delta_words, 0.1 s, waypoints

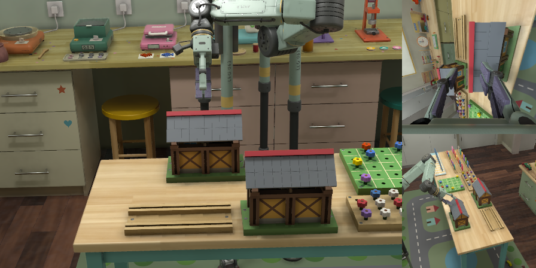R -13 595 1626, -1 71 -70, 0 70 71, 49. Base. Camera 831, -1 41 91, 100 3 0

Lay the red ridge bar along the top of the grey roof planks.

R up 26 away 17 tipaway 0 open 40 B500500500
